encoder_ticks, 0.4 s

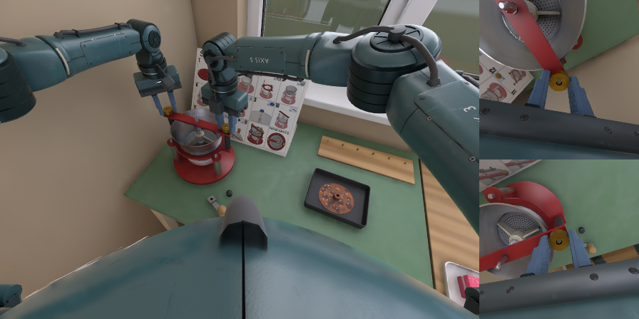R joints 91 -5 -109 52 -77 77 86, 541 44 207, 0 0 -100, -52 -86 0, 29. L joints 89 24 -103 50 98 -79 50, 616 229 207, 0 1 -100, -42 91 0, 29. Torso joints 484. Base. Head 1 53. Camera 103 1 624, 61 1 -79, 1 -100 0
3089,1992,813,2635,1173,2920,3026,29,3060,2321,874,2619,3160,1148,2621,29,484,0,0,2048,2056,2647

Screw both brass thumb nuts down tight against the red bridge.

3099,1987,790,2630,1200,2910,3563,20,3054,2317,888,2613,3146,1137,2078,19,484,0,0,2048,2056,2646
